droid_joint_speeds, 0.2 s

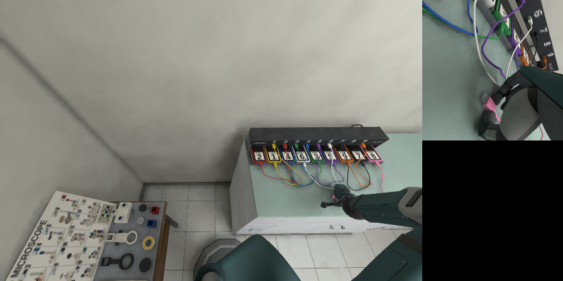R joints -12 49 113 -24 -32, 604 109 -3, 21 -28 -94, 80 60 0, 5, tips 17 33 105, 18 60 106, 6 44 71. Torso joints 863. Base. Head 60 55. Camera -24 236 784, 29 50 -82, 87 -50 0

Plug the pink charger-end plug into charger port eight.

[0.06, -0.02, -0.11, 0.35, 0.92, 1.00, 0.000, 0.000, 0.000, 0.000, 0.000, 0.000, 0.000, 0.000, -0.013, 0.000, 0.000, 0.000, 0.00, 0.00, 0.00]
